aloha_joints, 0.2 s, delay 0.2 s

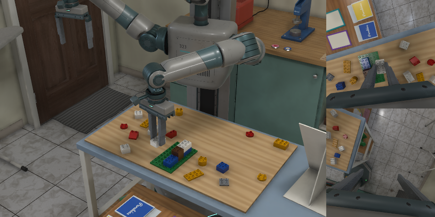R joints -5 126 31 105 -48 100 -149, 420 -432 270, 0 0 -100, 0 -100 0, 128. L joints 118 12 -118 67 -56 82 26, 708 73 84, 0 0 -100, -36 -93 0, 30. Torso joints 531. Base. Camera 1887 647 1009, -78 -36 -52, -41 91 -3
[2.057, 0.209, -2.059, 1.177, -0.983, 1.439, 0.445, 0.24, -0.092, 2.201, 0.547, 1.825, -0.844, 1.752, -2.609, 1.00, 0.531, 0.000, 0.000, 0.000]

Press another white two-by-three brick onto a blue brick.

[2.044, 0.257, -2.105, 1.086, -0.980, 1.457, 0.403, 0.14, -0.091, 2.198, 0.546, 1.826, -0.846, 1.752, -2.609, 1.00, 0.531, 0.000, 0.000, 0.000]
